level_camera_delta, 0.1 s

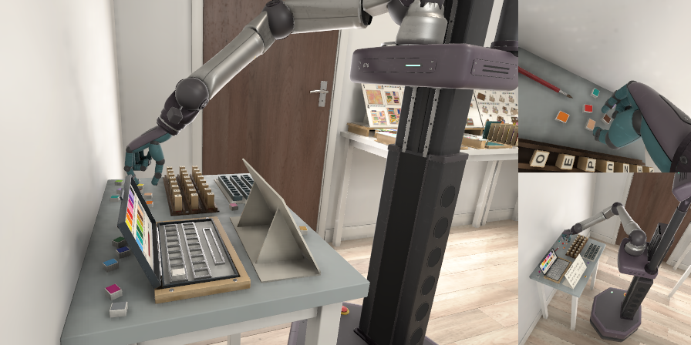R -264 254 759, 1 100 0, -99 1 -12, 16, tips 15 25 124, 15 68 125, 6 44 74, -10 40 66, -22 39 59. Base. Camera 300, 2 28 96, 100 -5 0

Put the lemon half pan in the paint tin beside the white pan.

R470510550500504501499t500500500i500500500m500500500r500500500l500500499 B500500500
